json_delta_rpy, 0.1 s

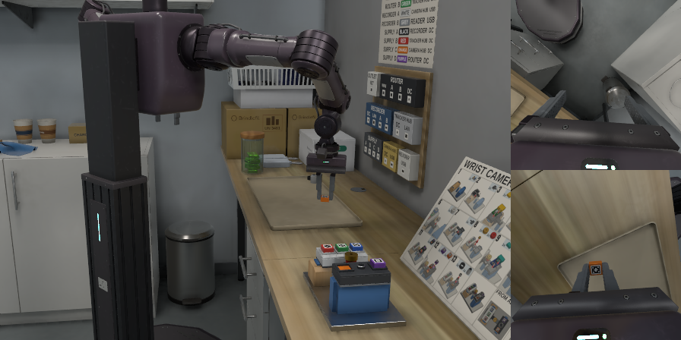R 331 -410 848, 1 1 -100, -51 86 0, 23. L 410 422 975, 0 0 -100, 0 100 0, 110. Base. Camera -879 -1234 1284, 72 65 -24, 67 -74 0

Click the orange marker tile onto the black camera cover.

{"right": {"position": {"x": -18.2, "y": -15.2, "z": 4.2}, "rotation": {"roll": 0.1, "pitch": 0.4, "yaw": -3.9}, "grip": 0.00}}
